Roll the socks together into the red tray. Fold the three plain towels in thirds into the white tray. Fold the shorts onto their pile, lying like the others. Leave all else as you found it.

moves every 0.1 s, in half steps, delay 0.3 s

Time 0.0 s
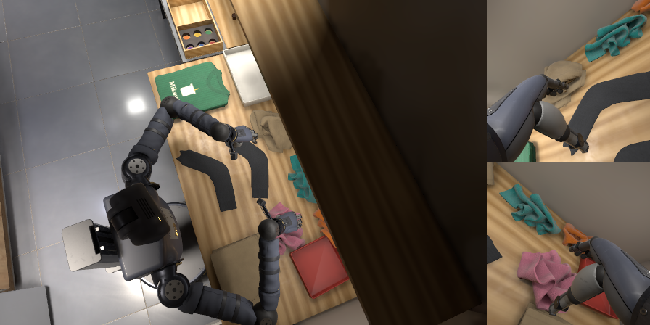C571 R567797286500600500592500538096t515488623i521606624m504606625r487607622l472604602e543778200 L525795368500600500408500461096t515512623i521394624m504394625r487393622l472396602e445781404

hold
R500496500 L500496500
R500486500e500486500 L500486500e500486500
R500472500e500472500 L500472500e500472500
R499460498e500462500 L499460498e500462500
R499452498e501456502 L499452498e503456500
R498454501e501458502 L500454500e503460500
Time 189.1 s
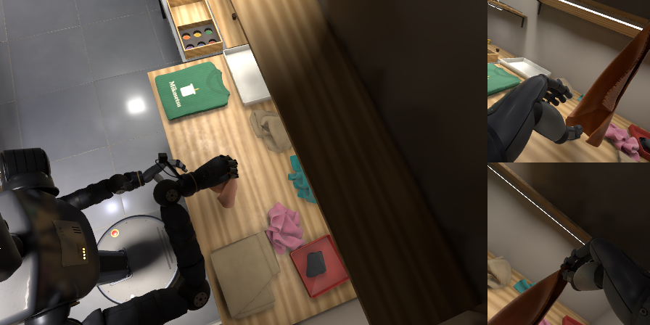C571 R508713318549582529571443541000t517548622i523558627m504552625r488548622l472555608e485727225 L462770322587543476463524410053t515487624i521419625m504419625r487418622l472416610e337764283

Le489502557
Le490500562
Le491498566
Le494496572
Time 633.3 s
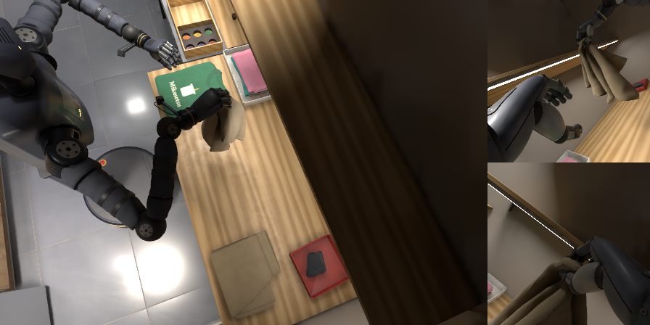C571 R501714377556570545555428543000t520544621i522563627m505557626r487551621l472553609e448732272 L446759441569558456451582531050t515486624i521421625m504421625r488420622l473418610e333729502

hold
hold
hold
hold
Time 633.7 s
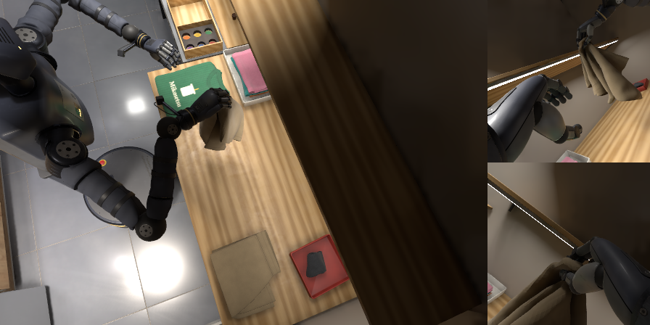C571 R501714377556570545555428543000t520544621i522563627m505557626r487551621l472553609e448732272 L446759441569558456451582531050t515486624i521421625m504421625r488420622l473418610e333729502

hold
hold
hold
hold
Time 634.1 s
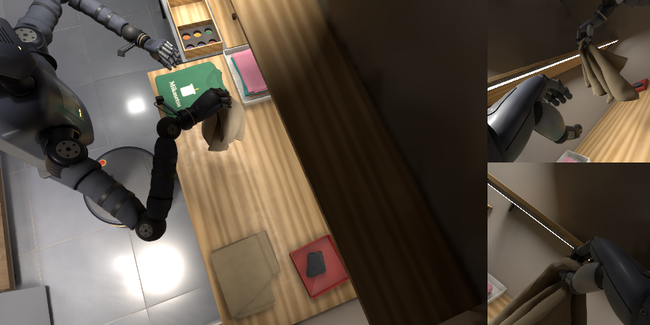C571 R501714377556570545555428543000t520544621i522563627m505557626r487551621l472553609e448732272 L446759441569558456451582531050t515486624i521421625m504421625r488420622l473418610e333729502

hold
hold
hold
hold
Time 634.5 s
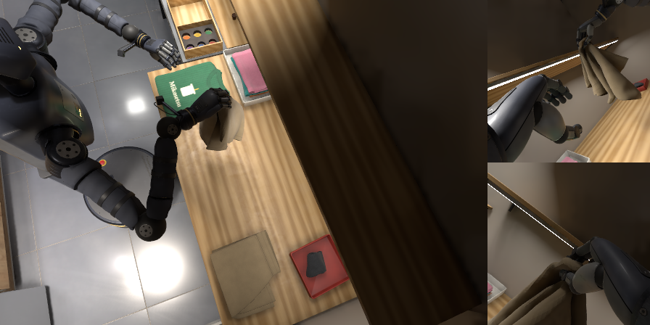C571 R501714377556570545555428543000t520544621i522563627m505557626r487551621l472553609e448732272 L446759441569558456451582531050t515486624i521421625m504421625r488420622l473418610e333729502

hold
hold
hold
hold
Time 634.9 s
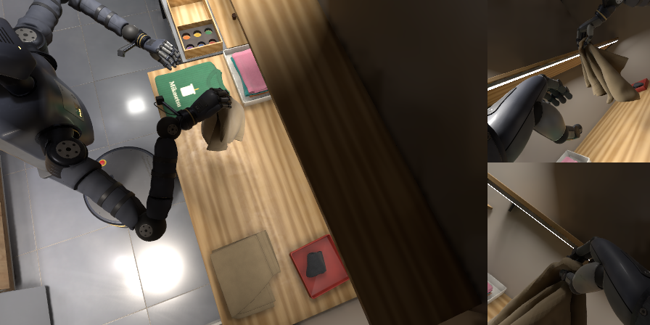C571 R501714377556570545555428543000t520544621i522563627m505557626r487551621l472553609e448732272 L446759441569558456451582531050t515486624i521421625m504421625r488420622l473418610e333729502

hold
hold
hold
hold
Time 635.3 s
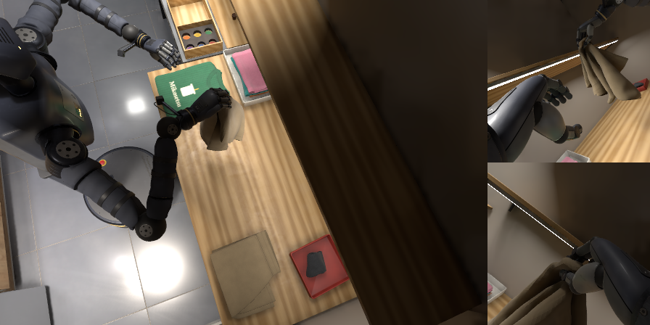C571 R501714377556570545555428543000t520544621i522563627m505557626r487551621l472553609e448732272 L446759441569558456451582531050t515486624i521421625m504421625r488420622l473418610e333729502

hold
hold
hold
hold
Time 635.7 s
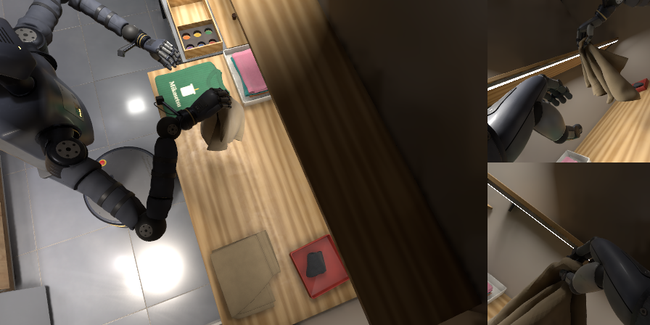C571 R501714377556570545555428543000t520544621i522563627m505557626r487551621l472553609e448732272 L446759441569558456451582531050t515486624i521421625m504421625r488420622l473418610e333729502

hold
hold
hold
hold
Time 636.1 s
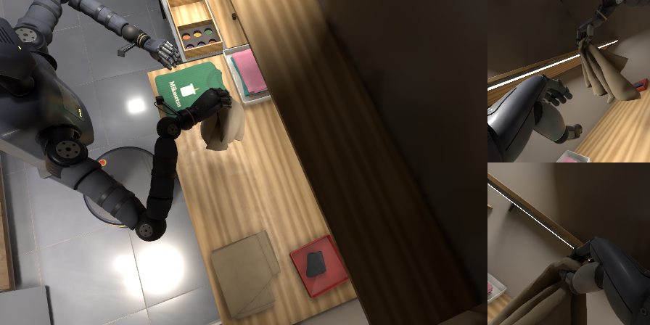C571 R501714377556570545555428543000t520544621i522563627m505557626r487551621l472553609e448732272 L446759441569558456451582531050t515486624i521421625m504421625r488420622l473418610e333729502

hold
hold
hold
hold
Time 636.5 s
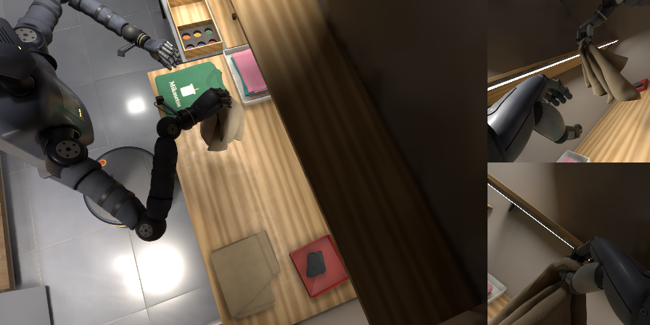C571 R501714377556570545555428543000t520544621i522563627m505557626r487551621l472553609e448732272 L446759441569558456451582531050t515486624i521421625m504421625r488420622l473418610e333729502

hold
hold
hold
hold
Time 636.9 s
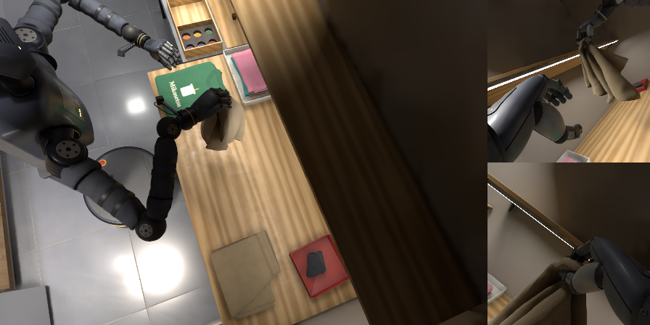C571 R501714377556570545555428543000t520544621i522563627m505557626r487551621l472553609e448732272 L446759441569558456451582531050t515486624i521421625m504421625r488420622l473418610e333729502

hold
hold
hold
hold
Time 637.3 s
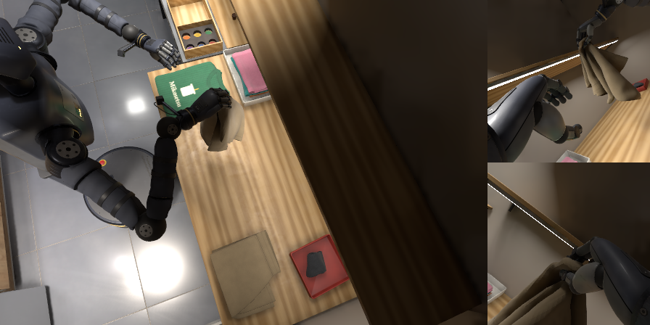C571 R501714377556570545555428543000t520544621i522563627m505557626r487551621l472553609e448732272 L446759441569558456451582531050t515486624i521421625m504421625r488420622l473418610e333729502

hold
hold
R497498500500496500500 L502500499497500503500
R497498500500494500500 L503502497494500505500
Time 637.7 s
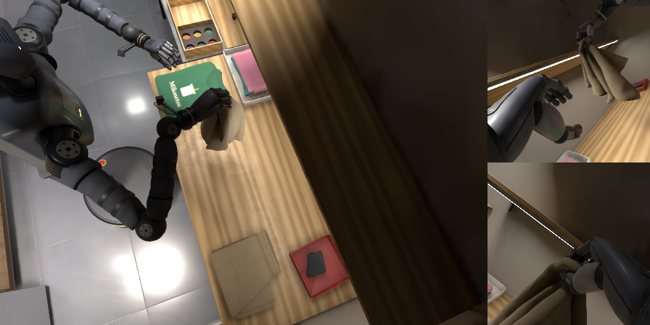C571 R501714377556570545555428543000t520544621i522563627m505557626r487551621l472553609e448732272 L446759441569558456451582531050t515486624i521421625m504421625r488420622l473418610e333729502

R496496498500490500500 L505504493489500509500
R495496497500484500500 L506506492486500512500m500499500l500499500
R493496498500480500500 L509508492483500514500
R493496498500480500500 L509508489481500514500t500501500i500499500
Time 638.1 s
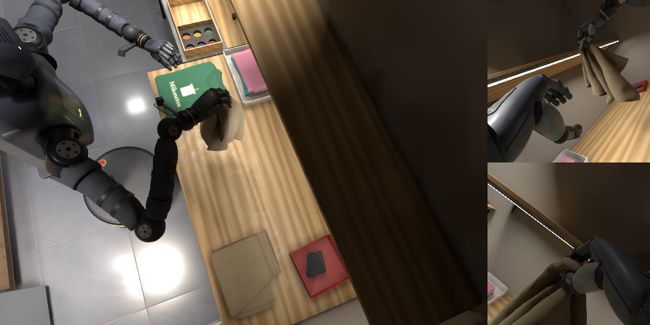C571 R501714377554570547553428545000t520544621i522563627m505557626r487551621l472553609e448731271 L446759441567558454449581528050t515486624i521421625m504421625r488420622l473418610e334729502

R493494498502480499500 L509506489481500514500
R493496498500478500500 L511508491482500516500
R493496498500478500500 L511508491482500516500
R493494498500480500500 L509508489482500516500m500499500r500499500
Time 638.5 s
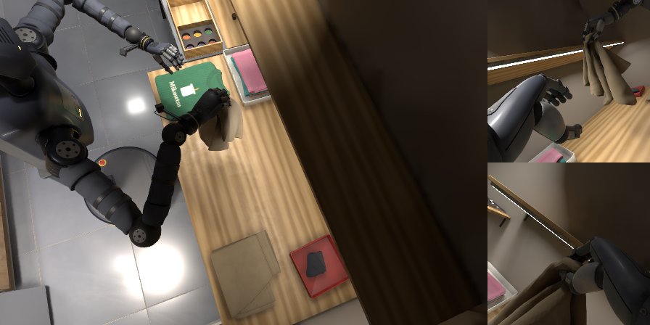C571 R499713377547570554546429552000t521544621i522563627m505556626r487551621l472553609e445729267 L448761438561558446441579518051t515486624i521420625m504420625r488420622l473417610e337730502

R495494497500480500500r500499500 L509508489482500516500
R494496500500478500500 L509510489481500514500i500499500l500499500
R494496500502478499500 L509510489479500516500t500501500
R494496500502480499500 L509510489480500517500
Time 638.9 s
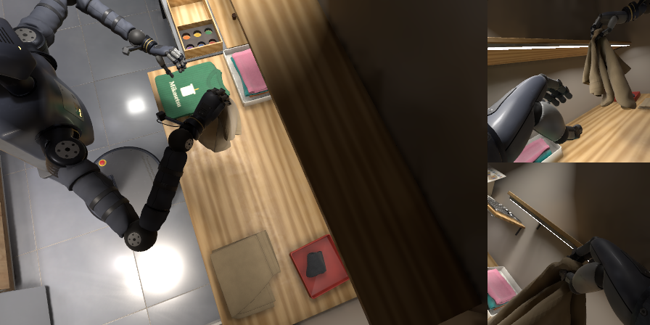C571 R498712377538570560538429559000t521544621i522563627m505556626r487551621l472553609e443725264 L450762436554557438432573507052t515487624i521420625m504419625r488419622l473417610e340730502

R493496498500480500500 L511508491482502516500
R493496498500478500500 L511508491482500516500m500499500r500499500
R494496500500478500500 L509508489482500516500
R494496500500480500500 L508510491481500514500t500501500i500499500l500499500
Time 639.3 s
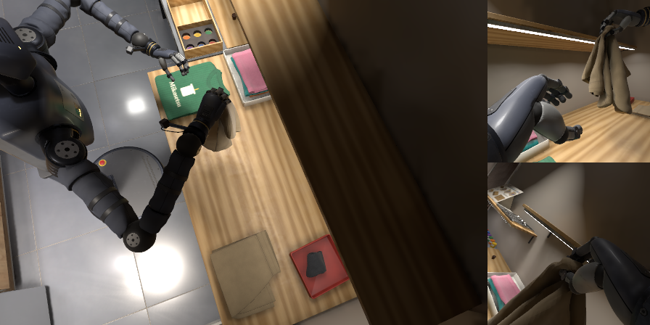C571 R497712377529569566528428564000t521544621i522562627m505556625r487550621l472553609e443725264 L452765433548553430424564497053t515487624i521419625m504419625r488419622l473416610e344731501

R493494501500480500500 L509510492481500514500
R492494499500478500500 L509510489482500516500e523494496
R493494498500478500500 L509508489482500516500
R494496500500478500500 L509510489482500516500r500499500
